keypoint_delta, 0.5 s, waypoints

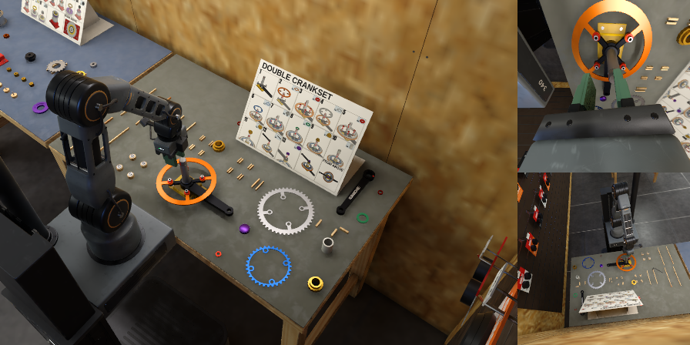R -254 1102 955, 1 100 1, 42 -1 91, 31. Base. Camera 1273, 0 78 63, 100 0 0

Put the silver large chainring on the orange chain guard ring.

R608507491476500523526501473 B500500500
